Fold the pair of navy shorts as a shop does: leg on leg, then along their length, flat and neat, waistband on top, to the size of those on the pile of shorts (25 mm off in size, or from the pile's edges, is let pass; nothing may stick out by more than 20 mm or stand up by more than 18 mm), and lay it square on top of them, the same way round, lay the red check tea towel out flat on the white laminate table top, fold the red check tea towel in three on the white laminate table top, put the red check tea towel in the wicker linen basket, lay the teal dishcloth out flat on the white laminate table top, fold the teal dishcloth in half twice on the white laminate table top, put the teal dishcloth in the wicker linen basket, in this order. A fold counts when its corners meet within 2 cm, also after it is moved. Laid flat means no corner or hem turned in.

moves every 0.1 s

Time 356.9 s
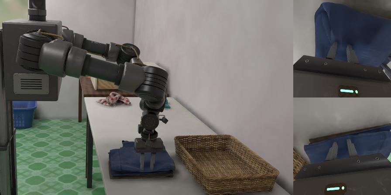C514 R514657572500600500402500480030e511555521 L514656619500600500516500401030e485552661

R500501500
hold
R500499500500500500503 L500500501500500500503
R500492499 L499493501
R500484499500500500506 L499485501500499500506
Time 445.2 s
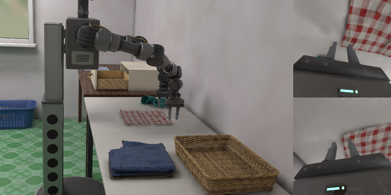C514 R556658752500600500402500479036e519555714 L542658811499600500402499479033e495554831

L501501500
hold
hold
R501506500500499500500 L501507500
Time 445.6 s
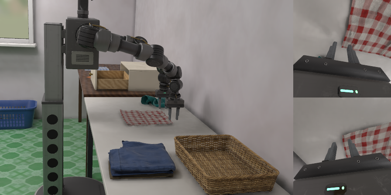C514 R556658752500600500402500479036e519556714 L542658811500600500402500478033e495554831

R501513501 L501513501500501501500
R500516501499500501500 L501516500
R500514500499500502496 L501514500500500502496
R499509500e490515512 L499510500
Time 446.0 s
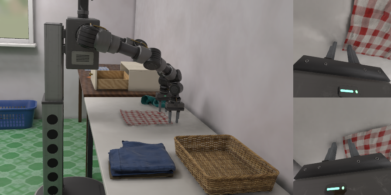C514 R556664752498600499402498478035e515562720 L543664811498600500402498479033e494560825

R498503499500500501496 L498503499500500501496
R497501499500500501496 L497502499500500500495
R497501499 L497502500
R498501500500500500496 L497502500500500500496
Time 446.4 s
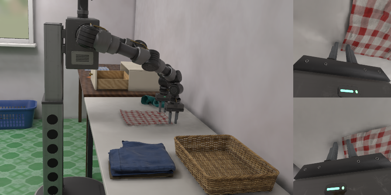C514 R555665752497600499402497478028e515563720 L542665811498600500402498479024e494560825

R497501500 L497501500
R497501500500500500496 L497502500500500500496
R498501499 L497502500
R498501499500500500496 L497501499500500500495
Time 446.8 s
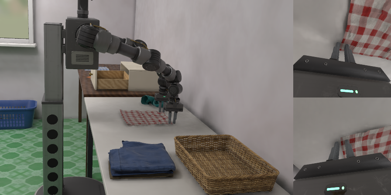C514 R554665752497600499402497478020e515563718 L541665811498600500402497479016e494560827

R498501499 L497501499
R498501499500500500496 L498502499500500500497
R497501499 L497501500
R498501500500500500497 L498501500500500500497
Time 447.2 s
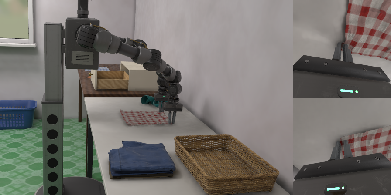C514 R553665751497600499402497478012e516562717 L540665810498600500402498479009e494559828

hold
R500501500500500500497 L500502500500500501506
hold
R500501500500500500504 L500501500500500500500
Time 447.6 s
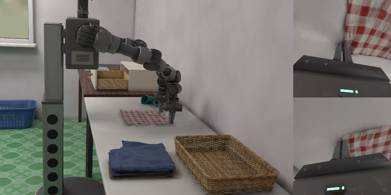C514 R553665752497600499402497478005e517562716 L540665810497600500402497479006e494559827

hold
hold
R500500500 L500500500
hold
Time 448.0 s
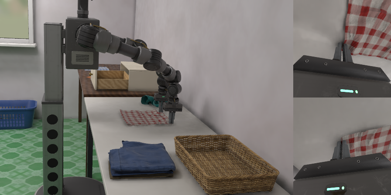C514 R553665752497600499402497478006e517562716 L540665810497600500402497479006e494559828

hold
hold
hold
R501496500500500499505 L500496500500500499505
R501491500501500497517 L501491500501500497517
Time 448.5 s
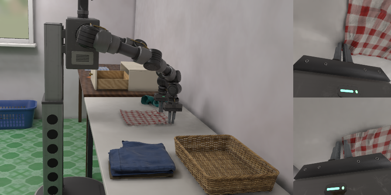C514 R553664752498600499402498478012e517561716 L540664810498600500402498479007e494558829

R501488501 L502489500
R500490501501500499513 L501490499500500499528
R499494500 L500494499
R498499499500500500510 L498498500500500500511
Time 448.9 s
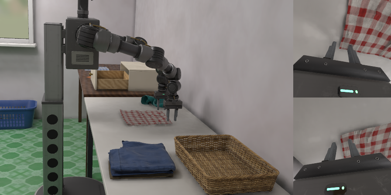C514 R553660752500600501402500478037e520558711 L540660810500600500402500479037e494555832

R499503500 L498502500
R500505500 L500505500
R500507500 L500508500
R500509500 L500509500
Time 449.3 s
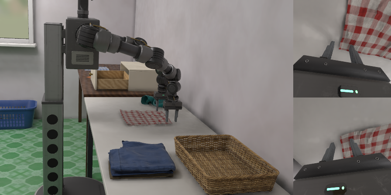C514 R553662752500600500402500478047e519559712 L540662810500600500402500479047e494557831

R500509500 L500509500
R499508500 L500508500
hold
R500502500500500500495 L499502500500500500496
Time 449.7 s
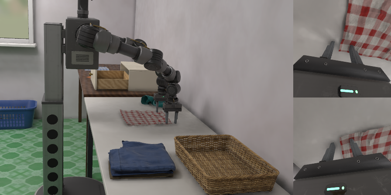C514 R553665752500600500402500478047e518561714 L540665810500600500402500479047e494559829

R499502500 L499502499500500500495
R498502500 L498502499
R498502499500501500495 L498502499500500500495
R497502499 L497502499
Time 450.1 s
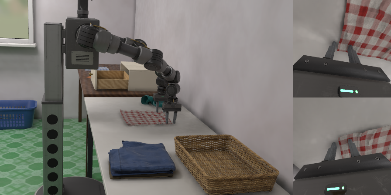C514 R552665752500600500402500478038e518561713 L539665810499600500402499479038e494559830

R497502499500500500495 L497502500500500500495
R497502499 L497502500
R498502499500500500495 L497502500500500500496
R498502499 L497502499
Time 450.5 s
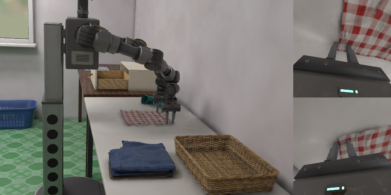C514 R551665751500600500402500479027e518561712 L538665810499600500402499479028e494558831

R498502500500500500496 L497502499500500500496
R497502499 L497502499
R497502499500500500496 L497502500500500500496
R497502499 L497502500
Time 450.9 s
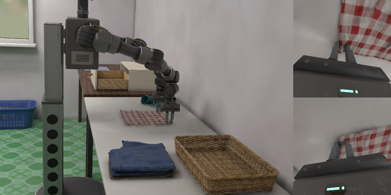C514 R550665751499600500402499478019e519561711 L537665809499600500402499479020e493558832

R497502499500500500496 L497502500500500500496
R496502499 L497502499
R497502499500500500496 L497502499499500500496
R497502499 L497502499
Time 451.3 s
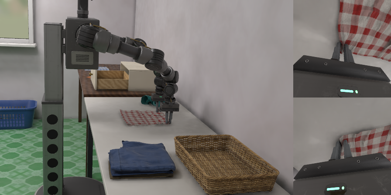C514 R548665751500600500402500478010e519561710 L535665809499600500402499479012e493558833

R498502500500500500497 L498502500500500500497
R499502500
R500502500500500500503 L499502500500500500497
R500502500500500500497
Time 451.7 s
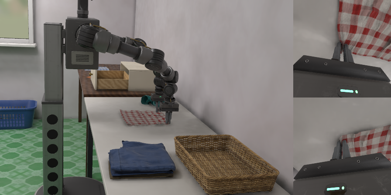C514 R548665751500600500402500478005e519561709 L535665809499600500402499479011e493558834

L500502501500499500497
hold
hold
hold
hold
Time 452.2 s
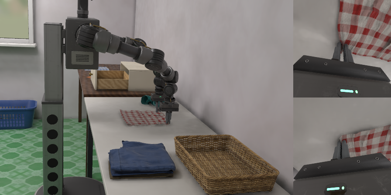C514 R548665751500600500402500478003e519561709 L535665809499600500402499478010e493558834

R500501500500500500504 L500501501500500499497
R500499500 L500500501
L500499501
R500499500 L500499500
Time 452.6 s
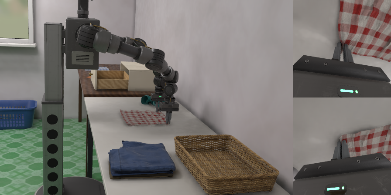C514 R548665751500600500402500478003e520560709 L535665809500600500402500478010e493557835

hold
hold
hold
R498497499500500499500 L498497499
R496494499501500498500 L496494499501500499500
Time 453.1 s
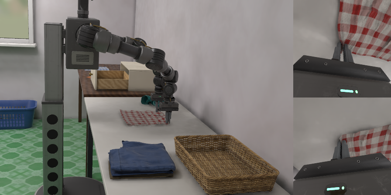C514 R548664751500600500402500478003e520560708 L535664809500600500402500478010e493557835

R494492498 L494491499501500498500
R493491498501500499500 L493490498500501498500
R493490498500500498500 L493490499500500498500
R492490498500500497500 L492491499501500498500
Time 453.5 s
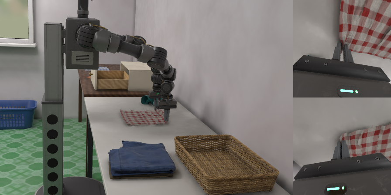C514 R545660750503600501402503478003e522557703 L532660808503600501402503479010e492554840

R490490498 L491490498501500498500
R490489497501500498500 L491489498500500497500
R490489497501500498500 L491489498500500497500
R490489497501500498500 L490489498501500498500
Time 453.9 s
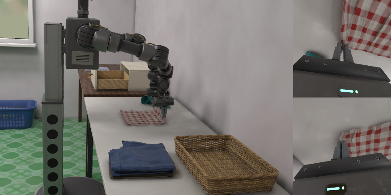C514 R540655749507600502403507479003e524554698 L528655808507600501403507479010e491550845

R490490498500500498500 L490490497501500498500
R491491497500500498500 L490490498500500498500
R491491498501500498500e503490495 L491491498500500498500
R492492498501500498500e502493495 L492492498
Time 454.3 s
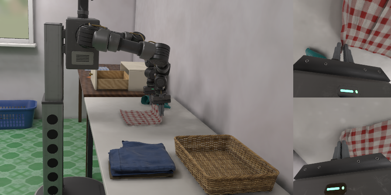C514 R537651748510599503403511479003e525551694 L524651807510599502403511479010e490547848

R493493498500500498500e501496496 L492494499500500499500
R494495498e501496497 L494495499
R496497499e501497499 L496497499501500499500
hold
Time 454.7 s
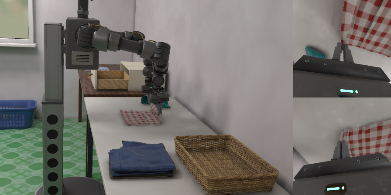C514 R534649747512599503403512479003e526549693 L521649806512599503403512479010e490546850

hold
hold
hold
hold
R497496499500500499500 L497496499
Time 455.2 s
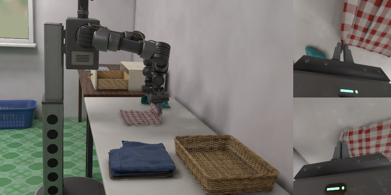C514 R534649747511599503403512479003e526549693 L521649806512599503403512479010e490546849

R495492498 L495492499500500499500
R493489498501500498500 L494489499500500498500
R492489498 L492489498500500498500
R492489498500500498500 L491489498
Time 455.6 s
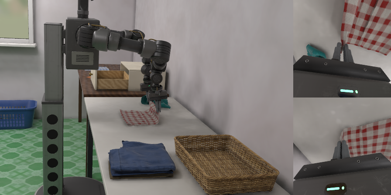C514 R532645747514599504403514479003e526547691 L519645806514599503403514479010e490543851

R492489498 L491489499501500499500
R491489498500500498500 L491489498501500498500
R490490497 L490490498
R489490497501500498500 L489490498500500498500
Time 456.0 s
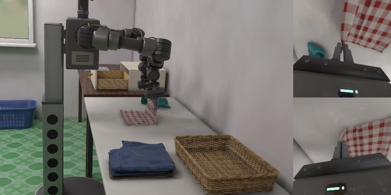C514 R529641746516599503404516479003e526544691 L515641805516599504404516479010e489540853

R489491497501500498500 L489491497500499498500
R489493497500500498500 L488493497501500498500
R488494497500500498500 L488494498501500498500
R487496497501500497500 L488496498501500497500
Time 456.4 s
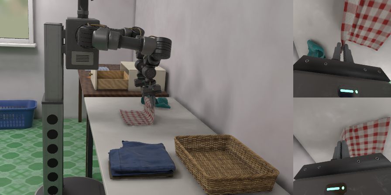C514 R523637744519598504404520479003e527542690 L510637804519598504404520479010e489539853

R487498496501500497500 L487498498
R487500497500500498500 L486500497501500498500
R487502497500500498500 L487503497501500497500
R487506496500500497500e499503508 L487506497500500497500
